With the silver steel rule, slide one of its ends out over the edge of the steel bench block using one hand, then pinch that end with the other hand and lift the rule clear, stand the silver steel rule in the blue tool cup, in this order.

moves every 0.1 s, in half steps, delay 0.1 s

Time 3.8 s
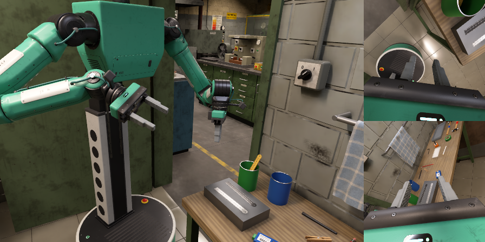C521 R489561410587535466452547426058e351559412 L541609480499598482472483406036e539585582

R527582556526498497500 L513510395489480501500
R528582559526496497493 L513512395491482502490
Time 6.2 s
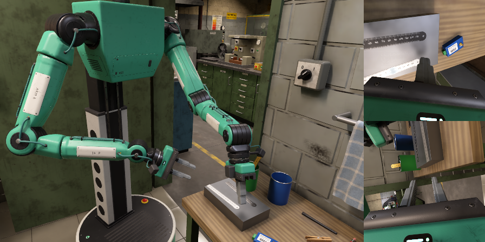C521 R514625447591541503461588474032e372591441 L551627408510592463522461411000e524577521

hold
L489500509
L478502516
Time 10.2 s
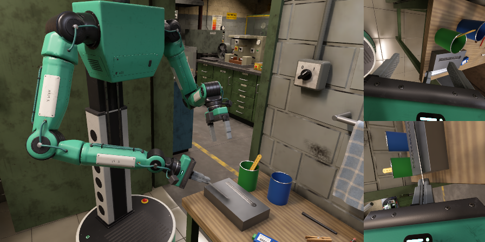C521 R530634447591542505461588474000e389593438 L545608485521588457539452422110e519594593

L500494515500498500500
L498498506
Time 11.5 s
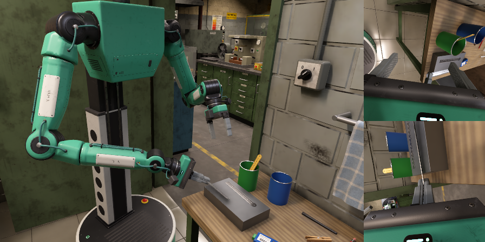C521 R530634446591542505461588474000e389593437 L546607488522588457540452422110e518593598

R502452501512504502500e501500498 L496500501
R507438498518506501500
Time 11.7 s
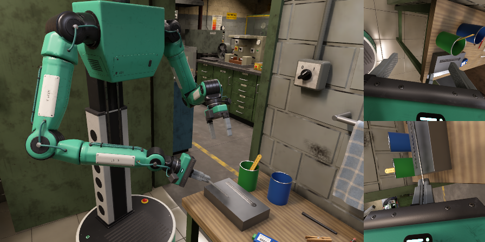C521 R530631447591542505461589476000e389593438 L546607488522588457540452422110e518593598

R518434495524510503500 L498498499
R528440492532514505500
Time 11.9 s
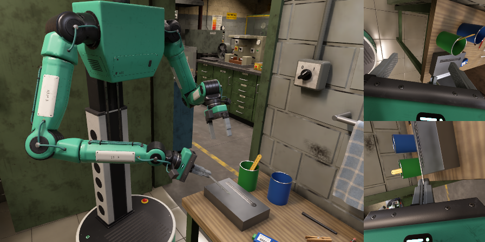C521 R531625446591542506460590482000e389593437 L545607488522588457540452422110e518593598

R532444491534514504500
R530444490534514504500
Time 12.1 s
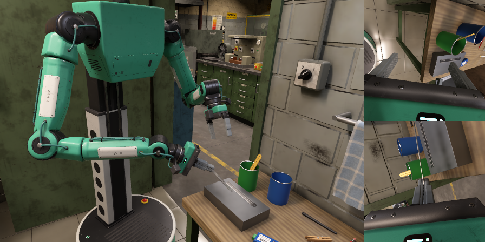C521 R534619445590543506457590495000e392594438 L546607488522588457540452422110e518593597

R528444492534514504500
R530444492534516504500e542508519
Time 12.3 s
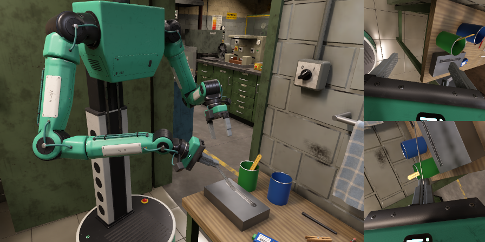C521 R537613444590544507456589509000e395594438 L546607488522588457540452422110e518593597

R530446492534514504500e546510522
R530448492536514505500
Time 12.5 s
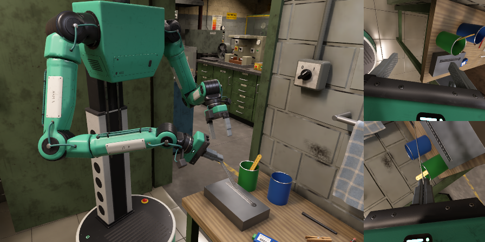C521 R541607443589544508455586523000e399595440 L546607488522588457540452422110e518593597

R532450491536514507500
R534452490534514506500
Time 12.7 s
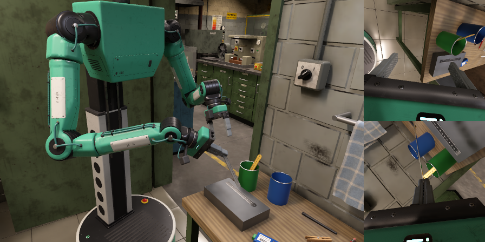C521 R544602442589545509455582537000e404596442 L546607488522588457540452422110e518593597

R534458490534516504500
R534462490534516504500
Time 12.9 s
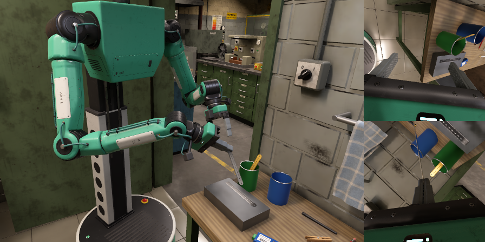C521 R548597441588546511455575549000e410596443 L546607488522588457540452422110e518593597

R536464490534514504500
R537466488534514504500
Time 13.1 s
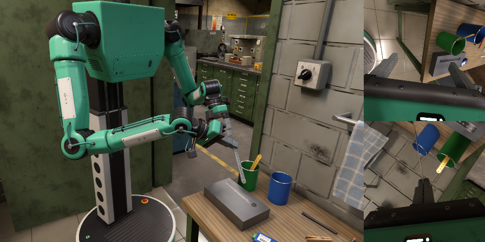C521 R552593440588546511458567561000e416596446 L546607488522588457540452422110e518593597

R539472487534514504500
R541476487534514506500
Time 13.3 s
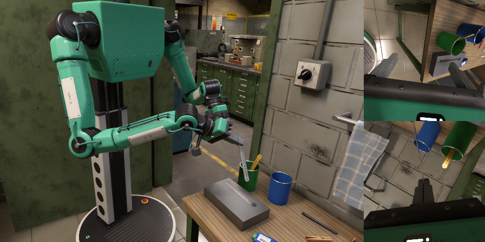C521 R556589439588546513460558571000e422595447 L546607488522588457540452422110e518593597

R539478487534516506500e560488524
R541480487534516504500 L498498501
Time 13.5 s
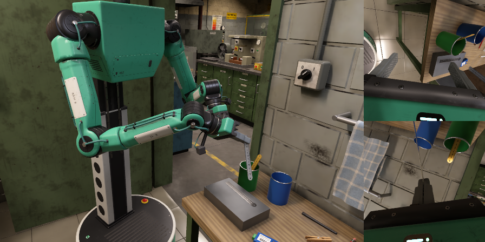C521 R561587437588546514463547580000e428594449 L546607488522588457540452422110e518593597

R541482487534514504500
R541482487534514504500
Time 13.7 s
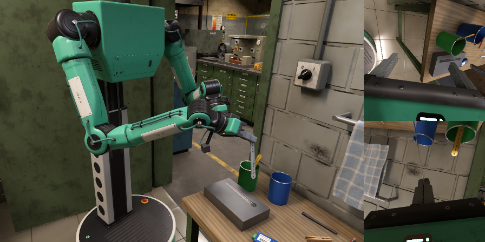C521 R566585436588546515467535587000e434593452 L546607488522588457540452422110e518593597

R537484488532514505500
R533484489528512504500
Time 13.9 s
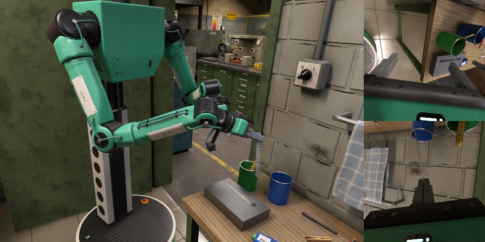C521 R571584435588545516471523593000e439591453 L546607488522588457540452422110e518593598

R521488492518510501500
R512492495510506501500
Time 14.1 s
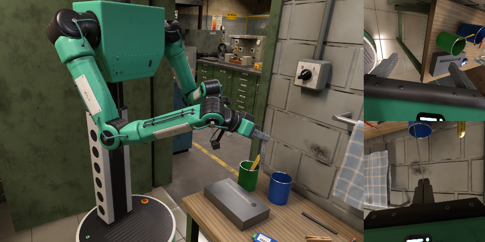C521 R575582434588545517475512596000e444589454 L546607488522588457540452422110e518593598

R503494497506502500500
R499496498
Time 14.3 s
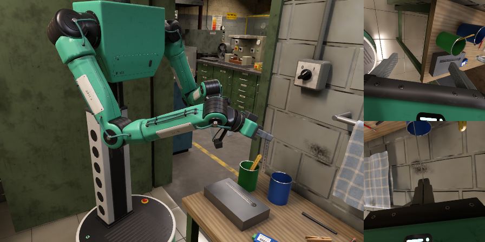C521 R576581433588545517477508597000e446588455 L546607488522588457540452422110e518593598

R498498499500500500500
R498498501
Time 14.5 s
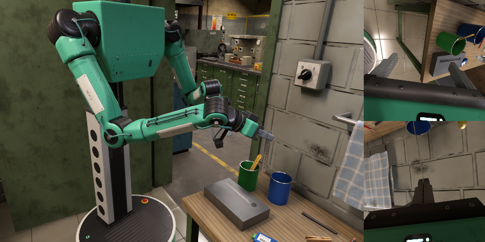C521 R577581433588544518477506597000e446588455 L546607488522588457540452422110e518593598

R498498501
R507498498502502501500
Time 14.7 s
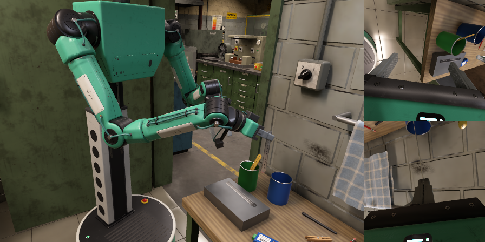C521 R577581433588545517477507597000e446588455 L546607488522588457540452422110e518593598

R520498496506504502500
R544498492514506502500
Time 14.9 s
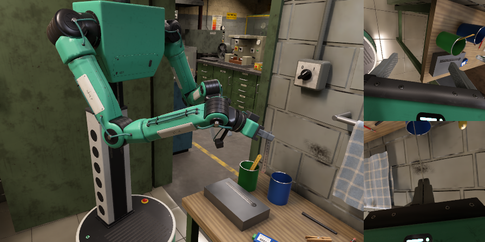C521 R577581433588545517478506597000e447588455 L546607488522588457540452422110e518593598

R562500487520508502500
R571502486520508502500
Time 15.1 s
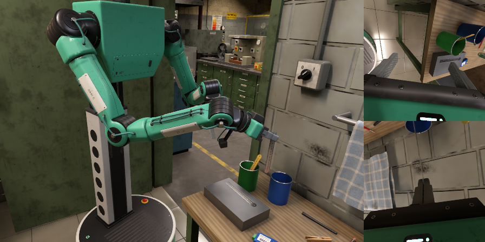C521 R582582432588545518480501598000e451585455 L546607488522588457540452422110e518593598

R565512486520508504500
R545532489513506504500
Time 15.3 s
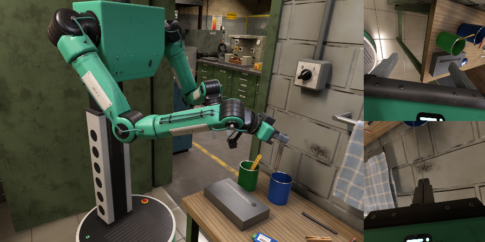C521 R590582430588544519483493598000e458581454 L546607488522588457540452422110e518593598

R523552494508504500500
R506568495
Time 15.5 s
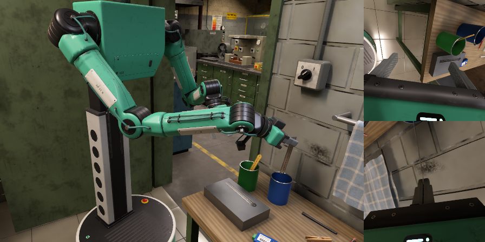C521 R596585429587544519485488598000e462577454 L546607488522588457540452422110e518593598

R499576498500502500500
R497574497
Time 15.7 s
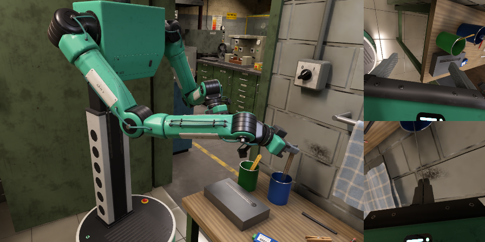C521 R597593429588544519485486598000e463577454 L546607488522588457540452422110e518593598

R496568499
R496552499
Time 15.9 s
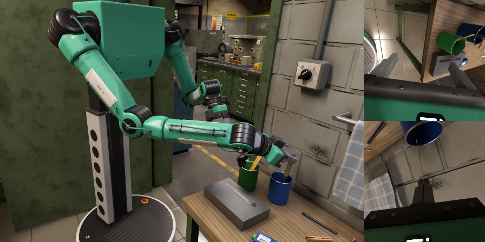C521 R597601429588544519486486598000e462577454 L546607488522588457540452422110e518593598

R496536499
R496524499
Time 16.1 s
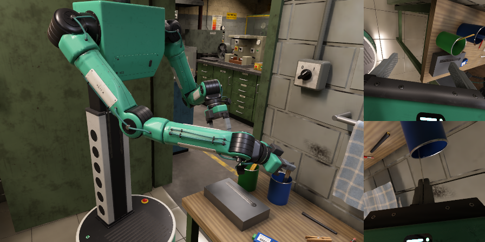C521 R597608429588544519486486598000e463577454 L546607488522588457540452422110e518593598

R496518499
R498508501
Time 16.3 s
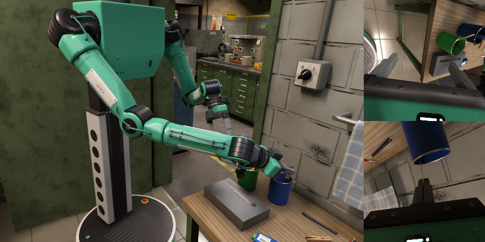C521 R597611428588544519486486598000e463577454 L546607488522588457540452422110e518593598

R498502501
hold
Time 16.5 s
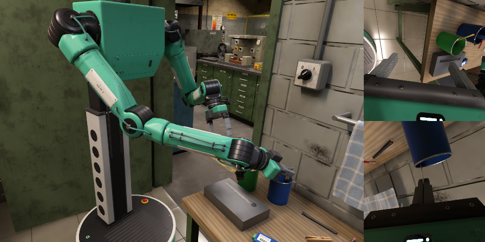C521 R597612428588544518486487598000e463577454 L546607488522588457540452422110e518593598

hold
R498500501500500500525
hold
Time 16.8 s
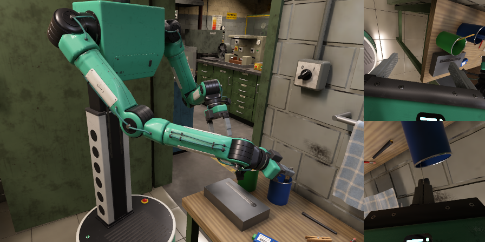C521 R597612428588544518486487598000e463576454 L546607488522588457540452422110e518593598

hold
hold
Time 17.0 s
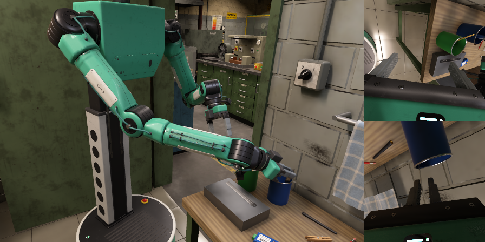C521 R597612429588544518486487598025e463577454 L546607488522588457540452422110e518593598

R496496501500500500530
hold
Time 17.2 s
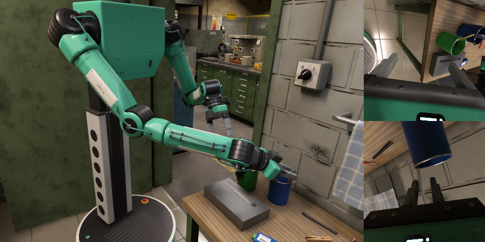C521 R597612429588544518486487598025e463577454 L546607488522588457540452422110e518593598

R496496499
hold
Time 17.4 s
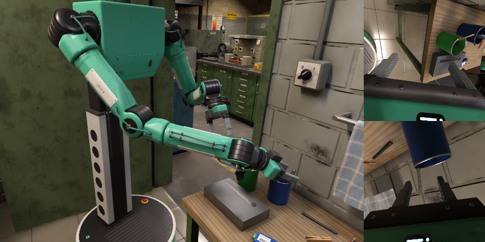C521 R597612429588544518486487598055e463577454 L546607488522588457540452422110e518593598

R496496499501500498515
hold
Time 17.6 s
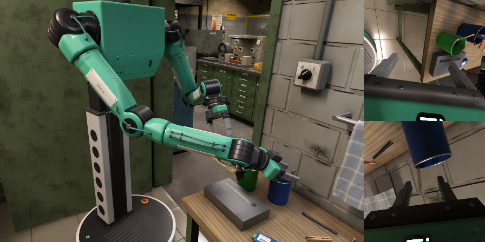C521 R597612429588544518486487598055e463577454 L546607488522588457540452422110e518593598

R498498501500500500500
hold
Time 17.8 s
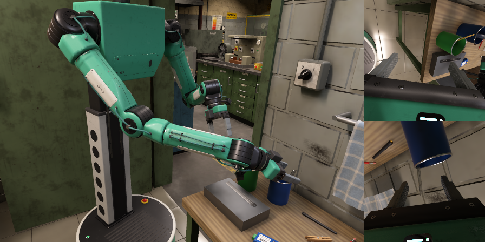C521 R597612428588544519486486598070e463577454 L546607488522588457540452422110e518593598

R492494500
R480490496e490512505
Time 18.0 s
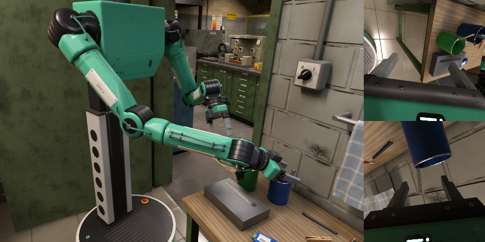C521 R597612429588544519486486598070e463577454 L546607488522588457540452422110e518593598

R461480492e472526508
R439468488
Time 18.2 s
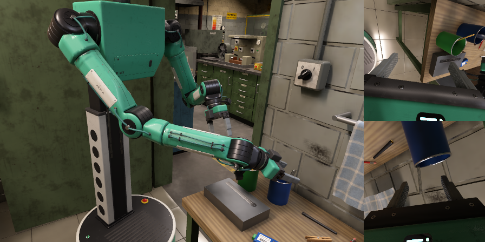C521 R596611428588544519486486598070e462578455 L546607488522588457540452422110e518593598

R419458484
R409450483
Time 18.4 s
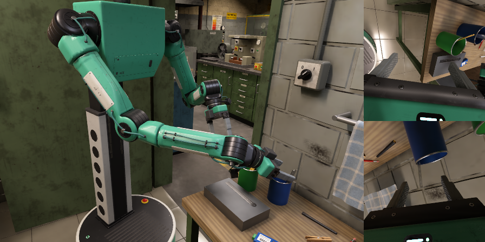C521 R590608427588544518486486598070e456582456 L546607488522588457540452422110e518593598

R409446483
R417450483
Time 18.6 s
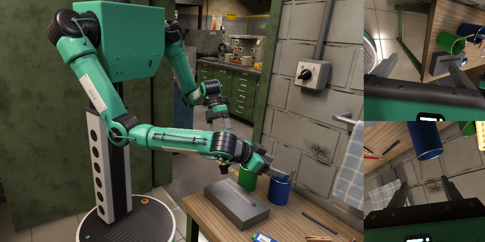C521 R580603425588544518486487598070e449587456 L546607488522588457540452422110e518593598

R434460489
R456472493
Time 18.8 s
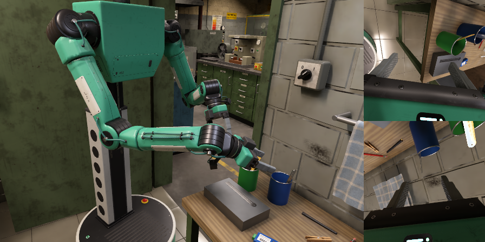C521 R571598423588544518487487598070e442591456 L546607488522588457540452422110e518593598

R476484495
R490492497
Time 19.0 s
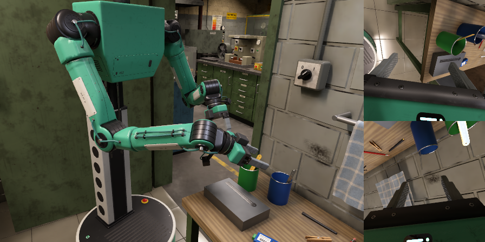C521 R566595422588544518486487598070e438592455 L546607488522588457540452422110e518593598

hold
hold
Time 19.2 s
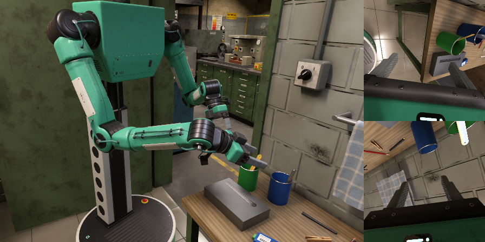C521 R565594422588544518486486598070e438593455 L546607488522588457540452422110e518593598

R498498501
hold
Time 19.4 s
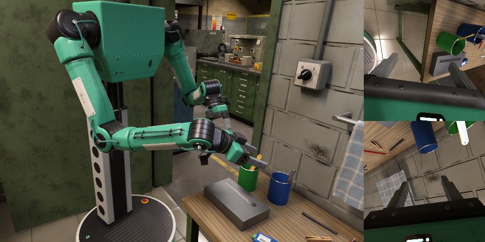C521 R565594422588544519486486598070e438593455 L546607488522588457540452422110e518593597

hold
hold
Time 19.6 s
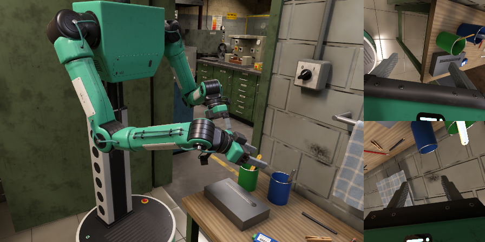C521 R565594422588544519486486598070e438593455 L546607488522588457540452422110e518593597

hold
hold
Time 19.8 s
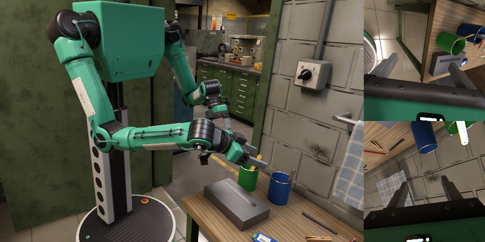C521 R565594422588544519486486598070e438593455 L546607488522588457540452422110e518593598

hold
hold
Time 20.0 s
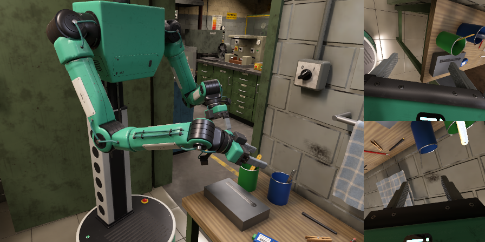C521 R565594422588544519486486598070e438593455 L546607488522588457540452422110e518593598

done
